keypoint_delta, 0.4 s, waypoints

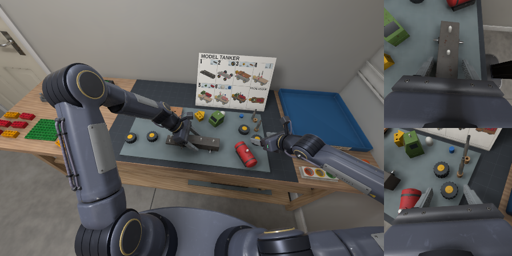R 311 611 419, -27 70 66, 93 0 38, 77. L 20 639 415, 65 75 -11, -16 0 -99, 71. Base. Camera 1501, 0 79 61, 100 0 0

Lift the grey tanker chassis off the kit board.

R500500500 L501501501505499539493499460 B500500500
